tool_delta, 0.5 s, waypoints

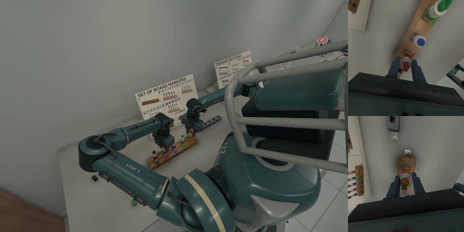R 97 706 566, 0 100 1, 80 0 -60, 30. L -53 707 467, 0 100 0, 74 0 -67, 30. Base. Camera 811, 0 71 71, 100 0 0

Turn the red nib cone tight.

R500500500501500367500 L500500500500500420489 B500500500
